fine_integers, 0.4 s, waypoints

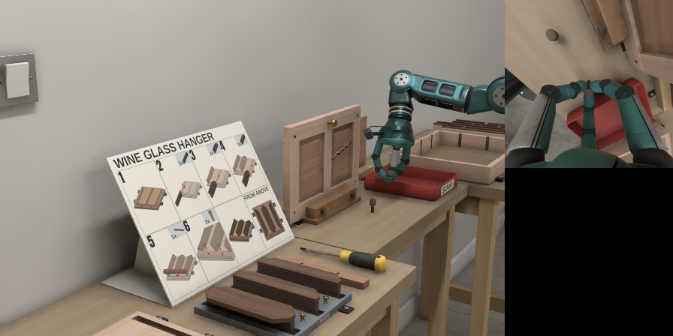R 178 398 77, 8 15 -98, 99 5 9, 9, tips 0 -12 152, 10 6 152, -12 7 152. Base. Camera -1587 497 574, 95 14 -26, 15 -99 -1
17778,39813,7739,-21237,-22376,-2646,872,0,-1234,15215,982,567,15191,-1238,715,15243,0,0,0

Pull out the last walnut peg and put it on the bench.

17760,39767,4978,-21576,-22730,-228,1433,-100,966,13915,-1618,-733,13289,1572,-991,13134,8,0,-9
